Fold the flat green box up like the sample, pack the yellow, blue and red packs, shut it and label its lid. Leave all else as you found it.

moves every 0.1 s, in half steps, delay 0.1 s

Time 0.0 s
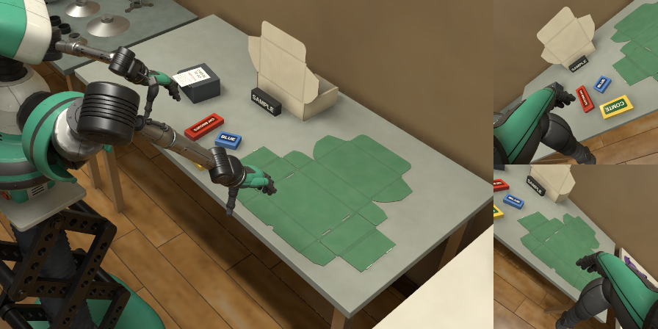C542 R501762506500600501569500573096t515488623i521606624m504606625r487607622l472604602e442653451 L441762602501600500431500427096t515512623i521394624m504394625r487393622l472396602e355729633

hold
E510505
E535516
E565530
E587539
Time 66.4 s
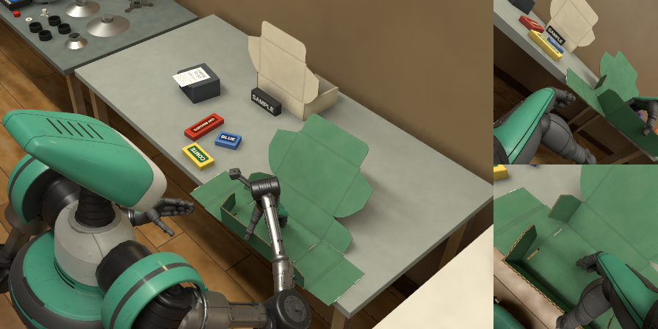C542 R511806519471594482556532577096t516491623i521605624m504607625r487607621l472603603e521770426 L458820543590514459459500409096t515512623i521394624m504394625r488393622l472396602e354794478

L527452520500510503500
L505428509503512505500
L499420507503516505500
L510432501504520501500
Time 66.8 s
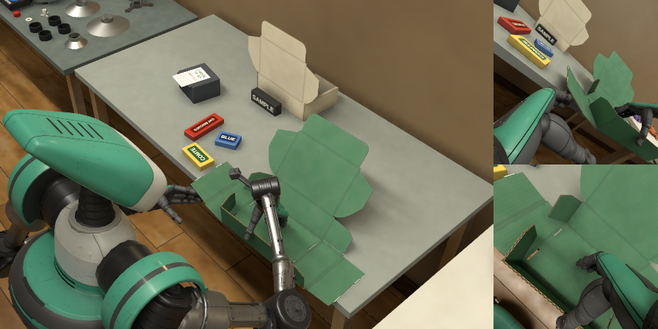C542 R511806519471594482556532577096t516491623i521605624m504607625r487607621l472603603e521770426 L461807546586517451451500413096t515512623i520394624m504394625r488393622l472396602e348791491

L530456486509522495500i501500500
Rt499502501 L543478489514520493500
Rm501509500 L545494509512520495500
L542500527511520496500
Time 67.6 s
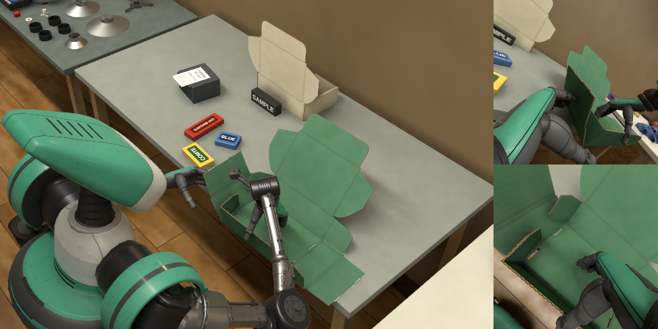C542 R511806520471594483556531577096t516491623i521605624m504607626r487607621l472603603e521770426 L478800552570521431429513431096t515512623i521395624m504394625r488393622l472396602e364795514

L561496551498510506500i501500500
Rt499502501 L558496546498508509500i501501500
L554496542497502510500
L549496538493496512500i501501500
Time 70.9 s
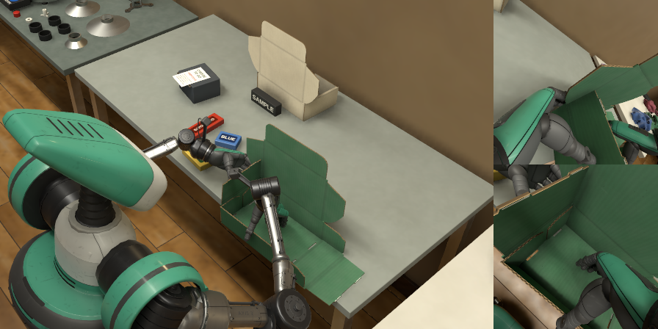C542 R511806520471594483556532577096t515490623i521605624m504606626r487607621l472603603e521769426 L504793555549523416420475446096t516512623i521394624m504393625r488391621l472396602e388785540

Rm499509499
Rt500502501m499510499 Lm500504500
Lr500507502
Li501500500
Rt500502500 Lr500507502
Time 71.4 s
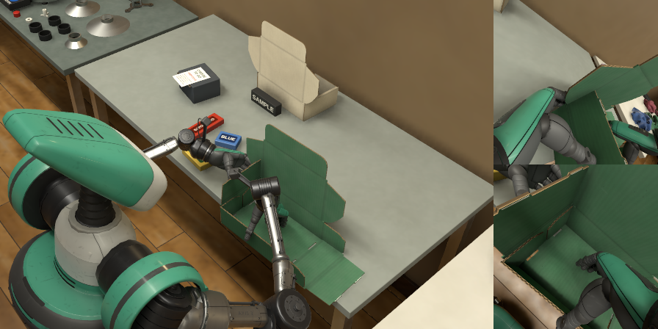C542 R511806520471594483555532577096t515490623i521605624m504606626r487607621l472603603e521769426 L504793555549523416420475446096t515512623i521395624m504394625r487392621l472396602e388785540

Rm499510498 Lr500508502
hold
Rm499511498 Li499500500
Li499499500
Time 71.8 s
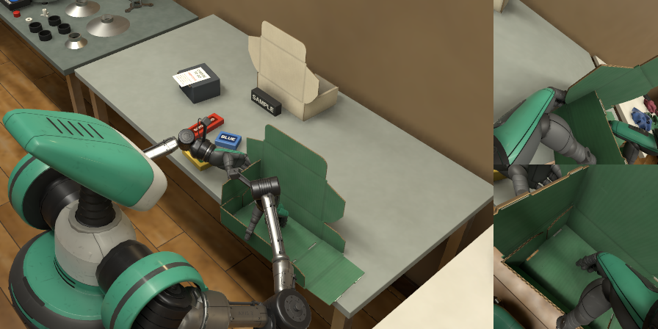C542 R511806520471594482555532577096t515491623i521605624m504605625r487607621l472603603e521769426 L504793555549523416420475446096t515512623i521394624m504394625r488393621l472396602e388785540

hold
hold
Lm500502501r500508502
Rm499512499
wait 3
Rm499513498
Rt501501501 Lm500501500
hold
Rm499513497
Lm501501500
Rt500502500
Rm499513498
hold
Rm499514498
Lm500501500
L503502497i501499499
L506496489501490498500m499500500
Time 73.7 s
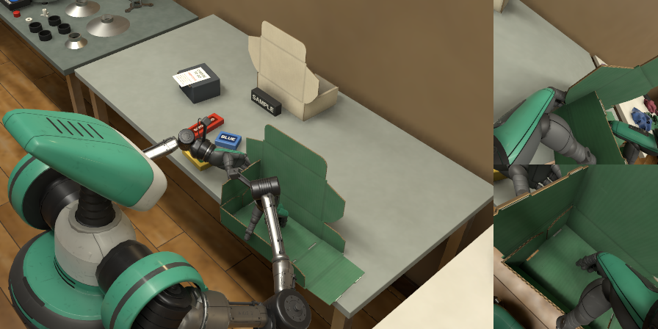C542 R511806520471594482555532577096t516491623i521605624m504606625r487607621l472603603e521769426 L504793555549523416420475446096t515512623i521395624m505394625r488393622l472396602e388785540

Rm499514497 L511490478505480494500
L512492473505476491500i500498499
Rm500515497 L513500475504476493500i500497499
L515510476502486494500r500504501
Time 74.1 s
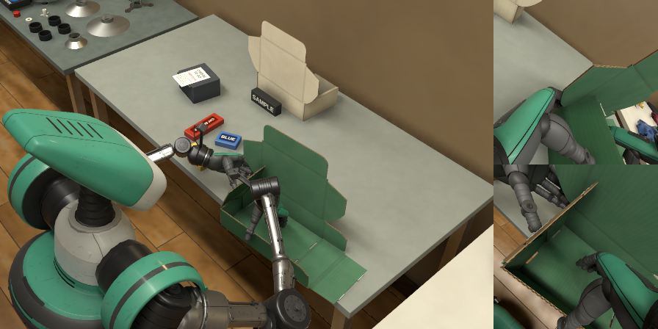C542 R511806519471594482556532577096t513491623i521605624m503607625r487607621l472603603e521769426 L506792552563524426429481433096t513514622i521395625m504394625r487396622l472396602e382787536

L518518476505496494500
Rt504501501m501513498 L516524477508498496500t503498501r500503500
Rm502513498 L513528482513500497500r500502500
Rt505502501 L509528486513500500500t500497501r500501500
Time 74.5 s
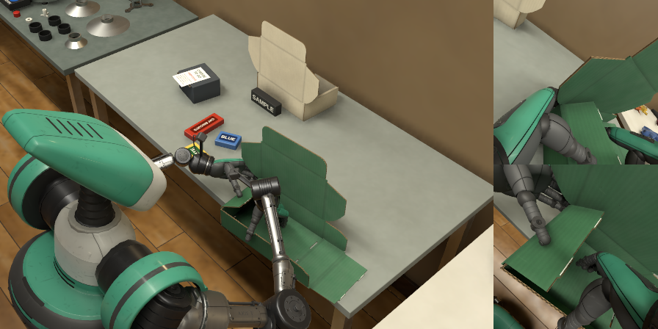C542 R511806519471594482556532577096t513490623i521605624m503607625r487607621l472603603e521769426 L508795549565526429429488431096t518514623i522391623m504394625r487396622l472396602e382789534

Rm502512498 L506528492510500503500i500502501
L505522494t496497501i499503501
Rt505502501 L504516495503500503500t494497501i499504502r500499500
Lt493497500i499504501r500497500
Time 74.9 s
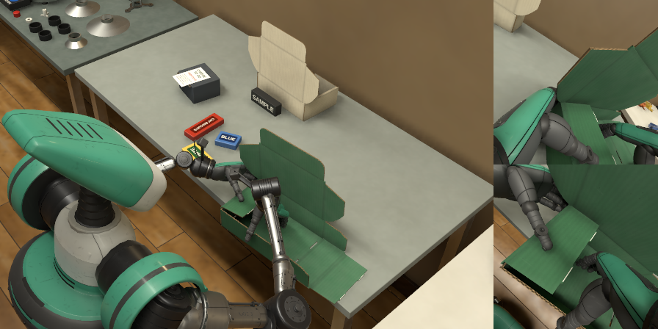C542 R511806519471594482556532577096t515490623i521605624m504608625r487607621l472603603e521769425 L509797548565530430429491430096t520513623i522392623m504394625r487396622l472396602e382789534

Rm501511498 Lt493497500i499504501
Rt504502500 Lt493498500i499505501
Lt492497500
hold
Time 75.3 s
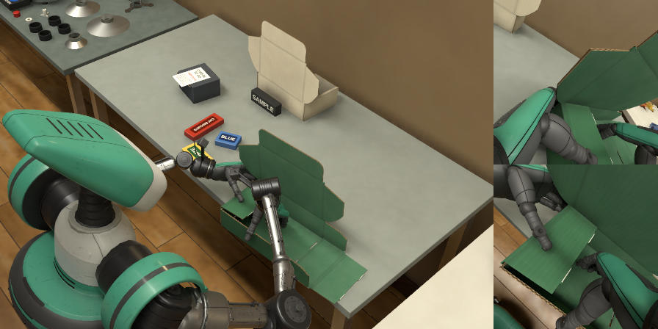C542 R512806519471594483556532577096t516490623i521605624m504607625r487607621l472603603e521769425 L509797549565530430429491430096t518513623i522394624m504394625r487394622l472396602e382789534

Rt505501501m501511499 Lt492496501i499503501
Rt504502501 Lt492496501
Rt503502501m501510499
L501512496t491496500i499503501
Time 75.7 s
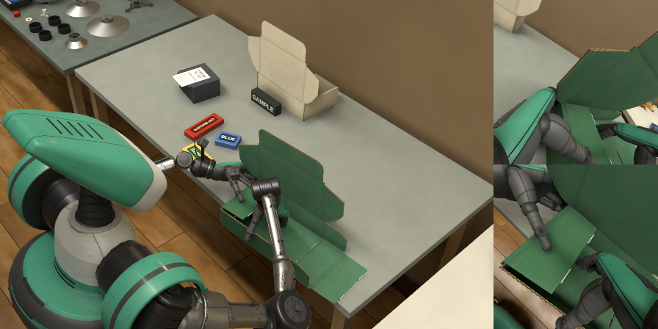C542 R512806519471594483556531577096t516490623i521605624m504607626r487607621l472603603e521769425 L509797549565530430429491430096t517512623i521394624m504394625r487394622l472396602e382789534

hold
Rt503502500
hold
Lt492496500
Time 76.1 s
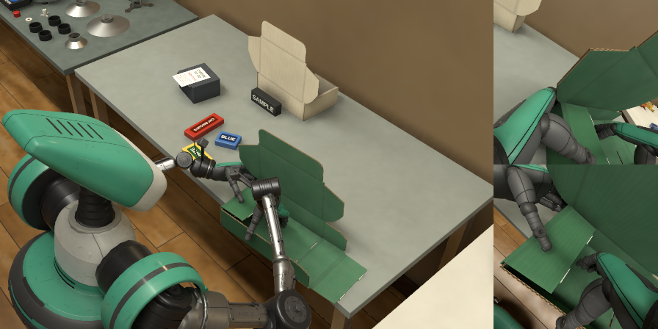C542 R512806519471594483556531577096t516491623i521605624m504607626r487607621l472603603e521769425 L509797548565530430429491430096t515512623i521394624m504394625r487394622l472396602e382789534

Rm501510498
Li498504501
Lt492495500
hold
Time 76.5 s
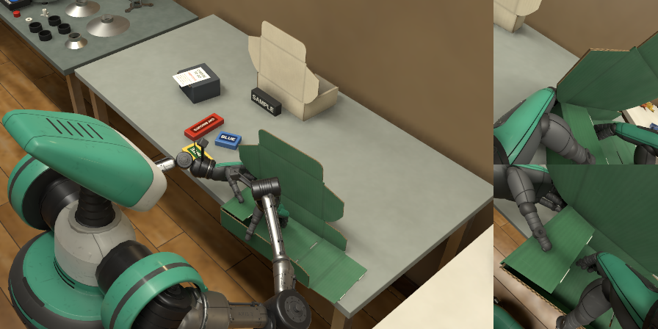C542 R512806519471594483556531577096t516491623i521605624m504607625r487607621l472603603e521769425 L509797549565530430429491430096t515512623i521394624m504394625r487394622l472396602e382789534

hold
Rm500510498 Lt492494500
Rt502501501 Li499503501
Lt492494500
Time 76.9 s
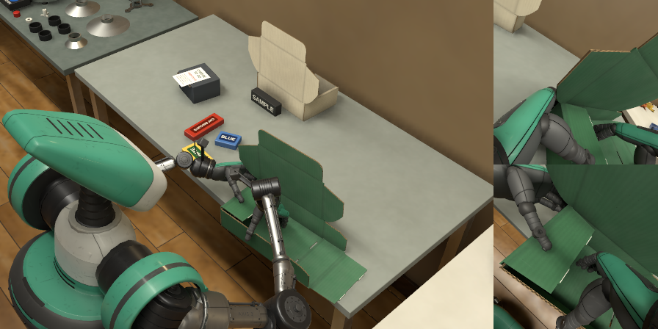C542 R512806519471594483556532577096t516491622i521605624m504607625r487607621l472603603e521769425 L509797549565530430429491430096t514510623i521394624m504394625r487394622l472396602e382789534

Rm501509499 Lt492495500
Li500503500
Li500504501
Lt494497500
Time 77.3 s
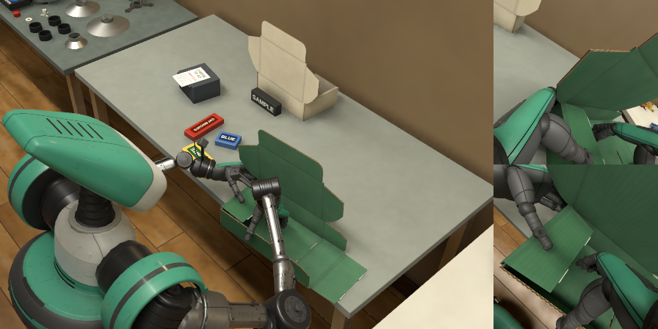C542 R512806519471594482556532577096t515490623i521605624m504607625r487607621l472603603e521769425 L509797549565530430429491430096t513509623i521394624m504394625r487394622l472396602e382789534

Rt503502500
Li499503500
Lt495498500i499502500
Rt503502501
Lt496498500i499501500
Rt503502501
Li499500499
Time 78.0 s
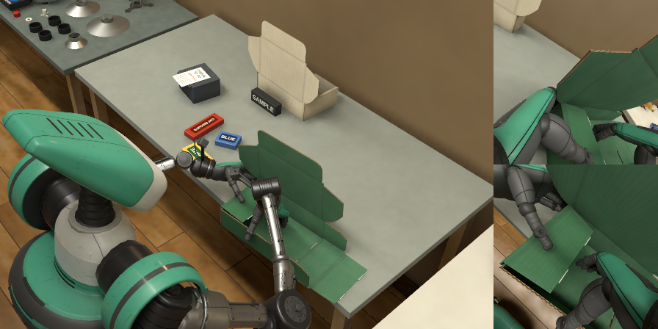C542 R512806519471594482556532577096t515490623i521605624m504607625r487607621l472603603e521769425 L509797549565530430429491430096t513509623i521395624m504394625r487394622l472396602e382789534

Rm500508500 Lt497498500
Li499499499
Lt498498500i499499499
Lt498499499i499499499
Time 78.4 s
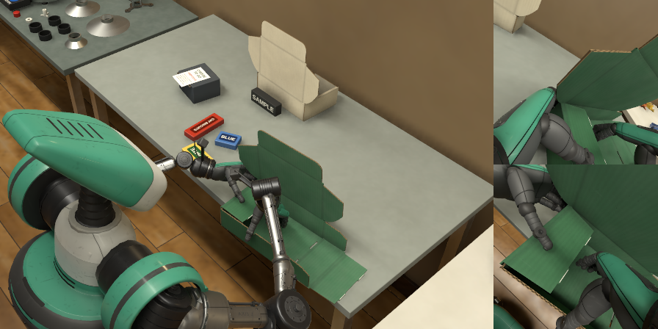C542 R512806519471594483556532577096t515490623i521605624m504607625r487607621l472603603e521769425 L509797549565530430429491430096t514509623i521394624m504394625r487394622l472396602e382789534

R494500498497506503500 Lt498498500i499499499
R485460490504518498500m501508499 Lt496497500
R480420483507524495500e514480493 Lt498498501
R481396479502516494500t501499500m500496500
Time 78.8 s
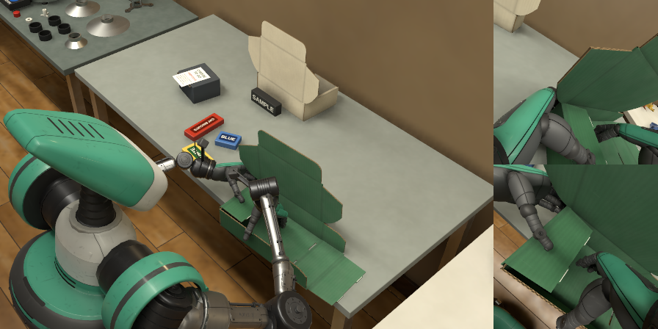C542 R510800518471595488562529573096t518492623i521605624m504614625r487607621l472603603e522768424 L509798549565531430429491430096t516510623i521395624m504394625r487394622l472396602e382789534

R479404485500506500500t498496500m500493501 Lt497496500i499497498
R473432511506504508500t497496500m499493501 Lt496496500i500496498
R465470533511504515500 Li500495497
R462508539511504515500
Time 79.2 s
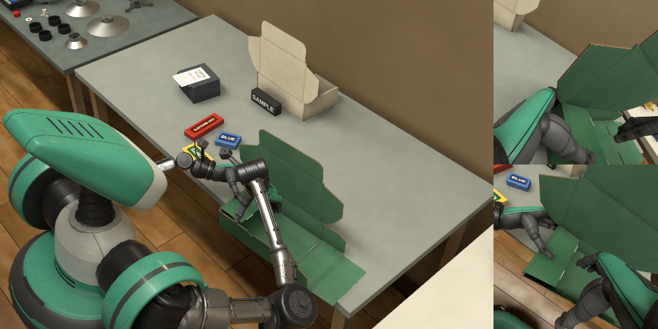C542 R504783518468595493566527570096t516488623i521605625m504607626r487607621l472603603e523765428 L509798548565531430429491430096t517509623i520395624m504394625r487394622l472396602e382789534

R467536530513506513500 Li500495497
R484550513513506513500
R497552500513504513500 Li501495497
R499546502514506514500
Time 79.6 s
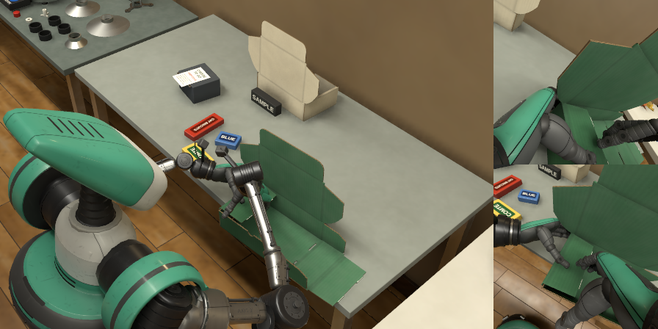C542 R498791523459591503565528570096t515488623i521605625m504606626r488607621l472603603e519772425 L509798548565531430429491430096t516509623i520393624m504394625r487394622l472396602e382789534

R495534503513506513500 L497496503498498499500
R496518502506504508500 L488476508497492497500
L474466522499490494500t500501501
Rm500501499 L454478540501494490500t502504501
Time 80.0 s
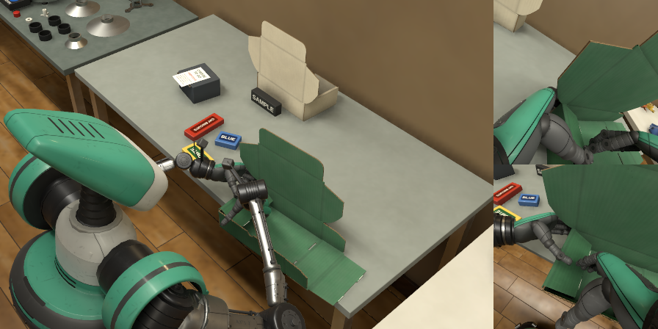C542 R498796524453587511566527570096t515488623i521605625m504605626r488607621l472603603e518776421 L507795549567529432431491428096t513507623i521393623m504394625r487394622l472396602e379788534

Rm500501499 L441502539505498491500
L447532513517500498500t502503500i500499500
Rm500501500 L463548488525500505500t501502499i500501500
L484544479526498506500
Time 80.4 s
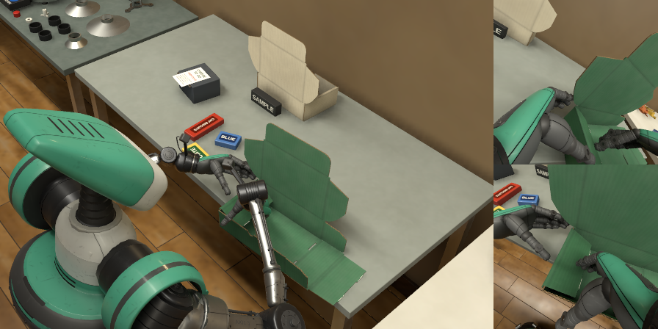C542 R498796524453587511566527570096t515488623i521605625m504606625r488607621l472603603e518776421 L496798554569533436432499426096t515511623i521392623m504394625r487394622l472396602e369788531

L499536479525496508500i500501501
L505532481522494508500
R497510503498498499500 L504524485518496507500i500501501
R491528508492496491500 L502512491510498503500
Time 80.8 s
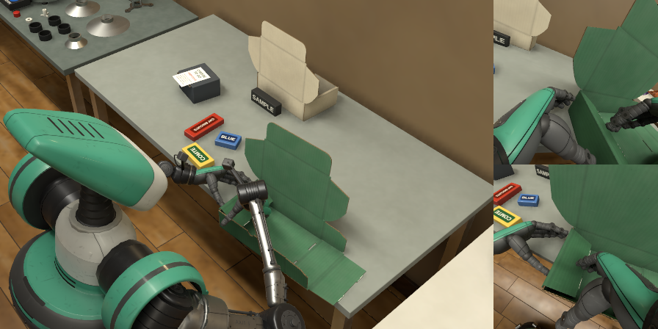C542 R498796524453588510566527570096t515488623i521605625m504606625r488607621l472603603e518776422 L496806550569547445434509425096t515512623i521394624m504394625r487394622l472396602e367788530

R487538513487494487500 L501504496
R484534516485494487500 L504502495
R483524514488496490500i500501500 L507500495t500499501
R483512514494496492500e497490529 L507500495
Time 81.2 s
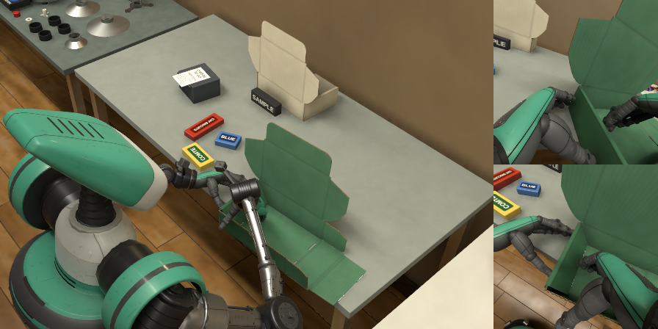C542 R495803527461592501566527570096t515488623i521605624m504607625r488607621l472603603e516775428 L496807550569549447435510425096t515513622i521394624m504394625r487394622l472396602e368788529

R484506513495498496500
R484500513 L505500494i501499500
R482500516
R480496517i506500501 L506502492
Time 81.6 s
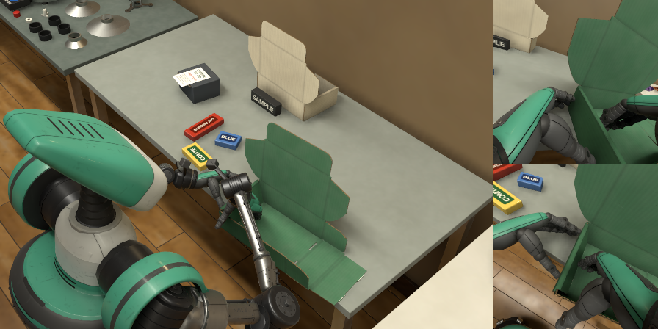C542 R493804529464593499567527569096t515488623i515606623m504607625r488607621l472603603e515774432 L497807549569550447435510425096t513512623i520394624m504394625r487394622l472396602e368789529

R477496518i509500501 L509502489
R476494519i511499501 L512502486t503499500
R475496518i512498502 L513502485t505499500i503500500
R477496518i513497502 L513504485t506498501i504500500
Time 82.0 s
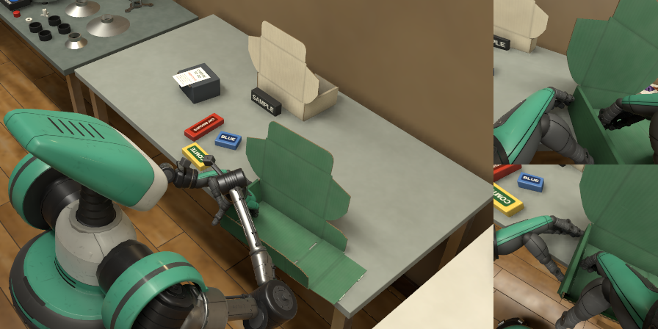C542 R491803531464593498569528567096t515488623i513608623m502607625r488607621l472603603e514773436 L497807549569550447435510425096t511513622i519394624m504394625r487394622l472396602e368789529

R480496515i513497502 L513504485t507498501
R481496513i513497502 Lt508496502i505500500
R483498512i514496502
R482504509i515496502 Lt510496501
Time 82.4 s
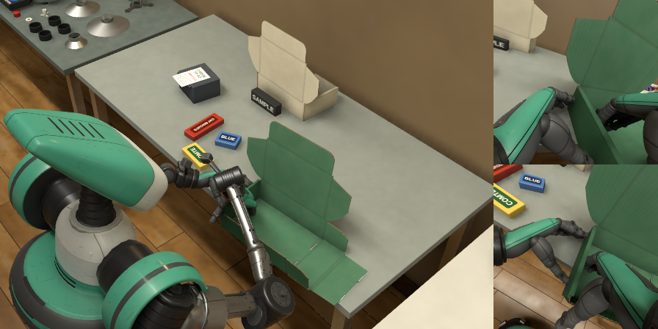C542 R490804532464593498569528567096t515488623i515607623m503607625r488607621l472603603e513773437 L498807549569550447435511425096t511514622i519395624m504394625r487394622l472396602e369789529

R482508509i516496502 Lt511496501i505499500
R482512509i516495502 Lt512495501i506499500
R485516506i517495502 L510504485t511493502i506500500
R493518499i518495502 L506504489
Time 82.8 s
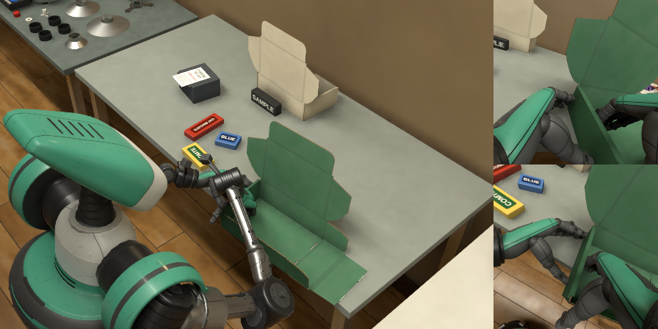C542 R490804533465594500570526566096t515488623i515607623m503607625r488607621l472603603e513774436 L497807549568550447434510425096t511513622i520393624m504394625r487394622l472396602e369789529

R498520493 L503502497t511496501i506503501
R501522490i516494502 L497500503t512497501i506505502e493494505
R501516493 L493498505i504507503
R497514495m499500501 Li503505502
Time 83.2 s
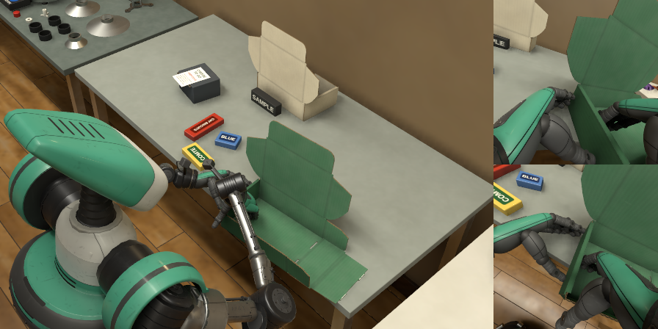C542 R492807531465594501569525568096t515488623i526606624m505606625r489606621l472603603e514775432 L496807550568550447434510425096t519510623i524393624m504394625r487394622l472396602e367787531

Ri506495501 Li502504502
Rm498501501r498501501 Li501503501
Ri503496501m497501501r497501501 Lt502498501
Rr497502500 Lt501497501
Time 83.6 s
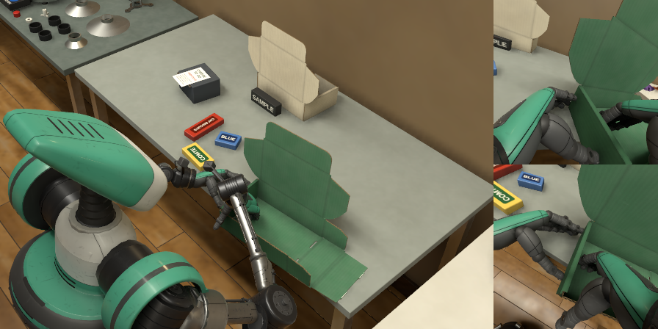C542 R492807530466594500568525569096t515488623i528605624m506605625r489606622l472603603e514775432 L495807550569550447435511425096t522510623i525395625m504394625r487394622l472396602e367787530

Ri502496501m497502500 Lt499497501i500502501
Ri501496501 Lt498498500i499502501
Ri501496501m497502500 Lt497498500
Ri500496501 Li498501500
Ri501495501 Lt497499500
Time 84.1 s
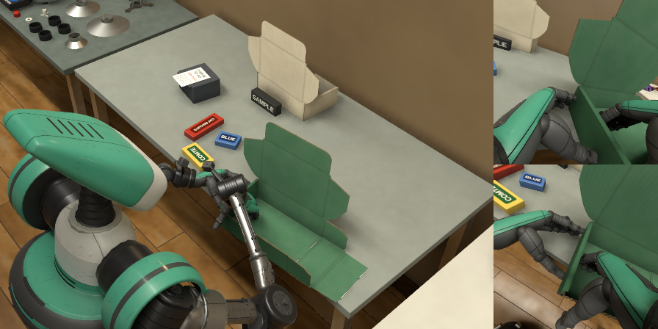C542 R492807530466594500567524570096t515488623i526605624m504606625r487607622l472603603e514775432 L495807550569549447435511425096t519508623i523395624m504394625r487394622l472396602e367787530

Ri501494502 Li498501500
Ri500494502 Li498502501
Ri499493502m499501501 Lt498503500i499503501
Ri499493502 Lt499501501
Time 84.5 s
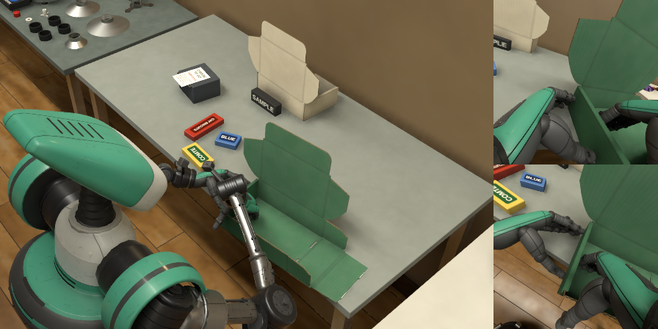C542 R492807530466594500567524570096t515488623i525601626m503607625r487607622l472603603e514775432 L496807550569549447435511425096t516509623i521395624m504394625r487394622l472396602e367787530

Ri499495501 Lt499504499i500501500
Ri498496501r500501500
Li500502501
R502506494495496506500i498499500m500500501r501501500 L497502503i500501500
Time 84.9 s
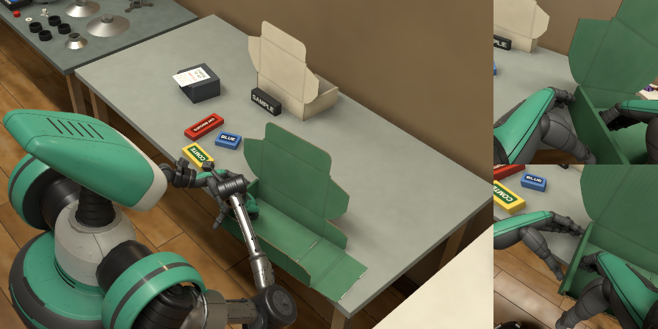C542 R492806530466594500567524570096t515488623i522596627m503607625r486607622l472603603e514775432 L496807550569549447435511425096t515513622i521395624m504394625r487394622l472396602e367787530

R509492486495494506500i498500500 L490502509
R506488489i499506499m500499501r501499500 L483500512500498500500
R495494503499498504500i500509498m500499500 L482498509i501496499
R487502510i500508498 L487498503500498500500
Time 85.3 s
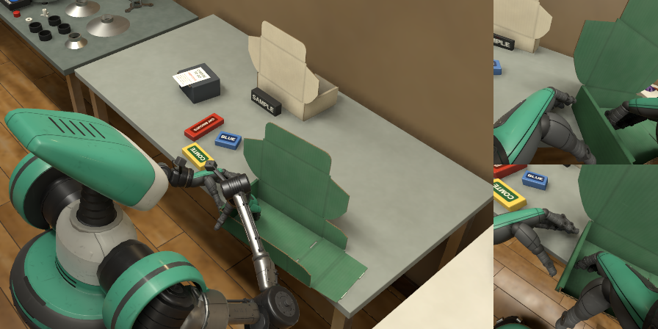C542 R492805529463593498564527572096t515488623i521601626m503607626r487607622l472603603e515775432 L493807552569549448435510424096t515513622i521399626m504394625r487394622l472396602e364786531

R492504506 L497500497500498500500
Ri500502499m501500499 L505500491
L514500486
R497500500 L518500484
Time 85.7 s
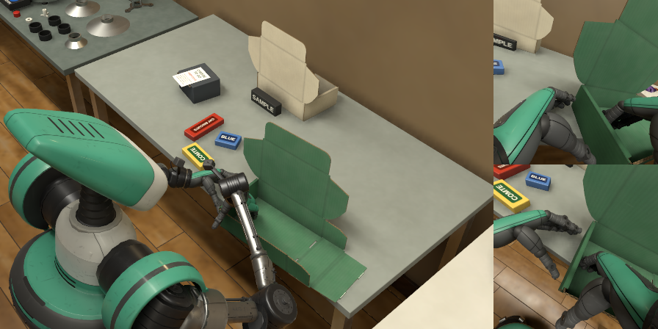C542 R491806530463593497564527572096t515488623i521604625m504606625r487607622l472603603e514775433 L493807551570549448436510424096t515513622i521395624m504394625r487394622l472396602e364786530

R493502505 L517500486
R494502511500502500500 L515500492500502500500
R497500513500506500500i502504499 L516500500500506500500t500500501
R501500514500508500500i503505498 L516502506500510500500t501500500i501499500
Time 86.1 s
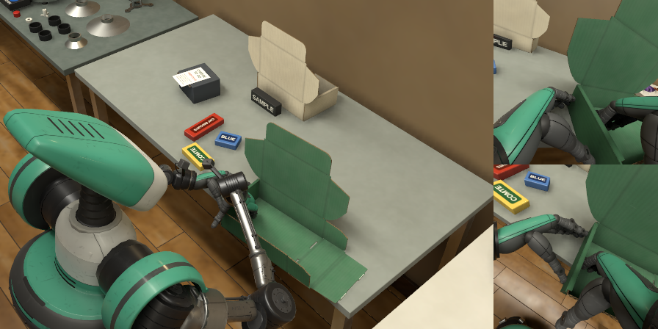C542 R490806532463593498566527570096t515488623i517602625m504607625r487607622l472603603e513775434 L497807549569549447435510425096t513513622i520394624m504394625r487394622l472396602e367788530

R504500517502508501500i504506498 L518502510500510500500t502499501
R503500518502508501500 L518502510500510500500
R504500517502506501500i505506498 L516502508500510500500t503497501e523496516
R504500517502506501500 L518500507500510500500e524496515
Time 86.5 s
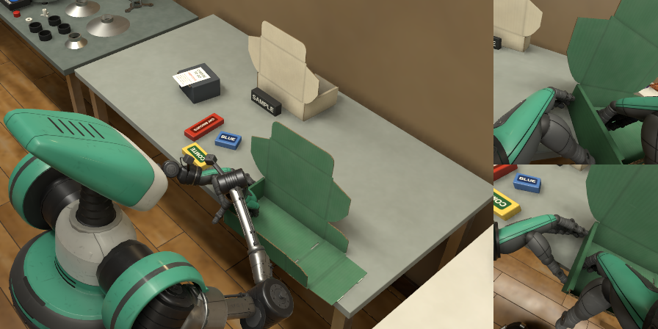C542 R492806535463593501571527565096t515488623i517604624m504607625r487607622l472603603e512774437 L500807552565549442429510430096t513513622i520393624m504394625r487394622l472396602e372787534

R504500517500508500500i506505498 L519500508500510500500t504498501i501501501
R501504508500506500500i507505498 L511500509500508500500i502502501
R492514494 L498500512
R490516487i507504499 L494500508t504498501i502502501
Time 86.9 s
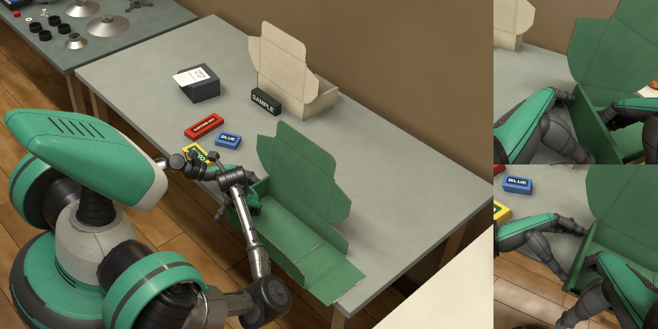C542 R493806536464593504575526561096t515488623i520606624m505607625r489608621l472603603e511774438 L501807554561550438425510434096t515512623i521394624m504394625r487394622l472396602e376786536

R492516488i506503499 L496500505
Rm498498501 Lt499500500i499500500
Ri504499500r497497501 Lt498501500
Ri503499501m497496502
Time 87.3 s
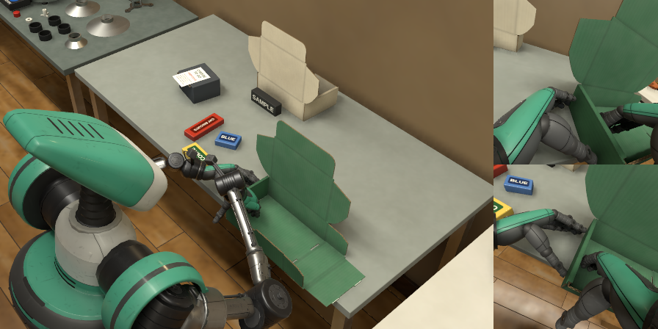C542 R493807535466594505575525562096t515488623i523609623m506609624r489609621l472603603e512775436 L501807555561550438426510434096t516511623i521395624m504394625r487394622l472396602e376786536

Ri503498501m496496502r497497501 L504492508497502497500
Rm496496502r497497501 L512476523488504495500t499501500
Ri502497501m496495502r498497501 L517466533482504493500
Ri502496502m495495502r498497501 L519464534482506493500
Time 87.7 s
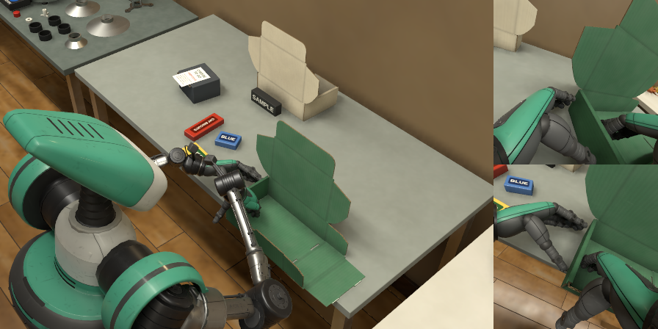C542 R493807535466594505575524562096t515488623i522609623m506608625r487607621l472603603e512775436 L503803559561543434424507435096t515512623i521395624m504394625r487394622l472396602e380787536

Ri502496502m495495502 L524466533480504493500
Ri502495502m495494502r499497501 L534466531475502490500
Rm495494501 L541468529473502485500
Ri502495502 L542468527473500485500
